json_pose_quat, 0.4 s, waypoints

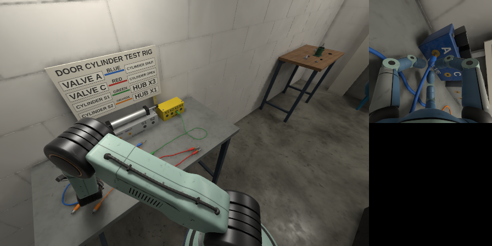R 675 108 42, 91 -23 -34, -4 -88 48, 21, tips 0 -18 133, 16 9 132, -16 9 133. Base. Camera 19 143 704, 44 -59 -68, -80 -59 0
{"arm": {"position": [0.675, 0.108, 0.042], "rotation": [0.217, 0.811, 0.119, 0.531], "gripper": 0.021, "thumb": [0.000, -0.018, 0.133], "index": [0.016, 0.009, 0.132], "middle": [-0.016, 0.009, 0.133]}, "base": [0.000, 0.000, 0.000]}

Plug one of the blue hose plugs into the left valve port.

{"arm": {"position": [0.676, 0.107, 0.042], "rotation": [0.216, 0.812, 0.118, 0.529], "gripper": 0.010, "thumb": [0.000, -0.012, 0.133], "index": [0.012, 0.007, 0.132], "middle": [-0.012, 0.006, 0.133]}}
